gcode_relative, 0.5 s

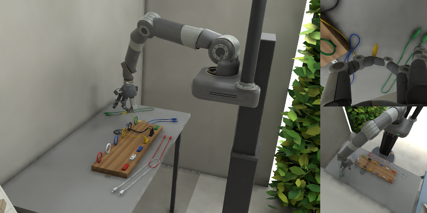R 624 -278 64, 0 0 -100, 83 -55 0, 0, tips 0 -11 158, 30 109 170, 0 8 161, -30 101 174. Base. Camera -93 1482 851, 26 -89 -37, -95 -30 6

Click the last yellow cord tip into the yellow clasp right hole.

G91 G1 X1.5 Y9.2 Z17.9 A0.0 B0.0 C0.7 S0.2
M100 (ring) 0.0 -3.4 1.8
